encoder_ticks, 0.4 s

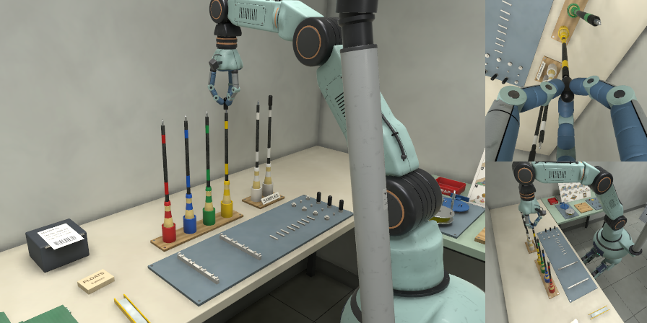R joints 5 20 54 0 93 0, 537 -48 378, 4 -1 -100, 100 -9 4, 8, tips 0 -11 146, 11 6 145, -11 6 146. Torso joints 161. Base. Camera -343 762 603, 67 -67 -33, -71 -71 1
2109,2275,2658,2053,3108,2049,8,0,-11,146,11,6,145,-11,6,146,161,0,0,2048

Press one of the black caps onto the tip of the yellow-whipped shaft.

2107,2266,2712,2051,3063,2050,0,0,1,140,-4,-2,136,6,-3,136,161,0,0,2048
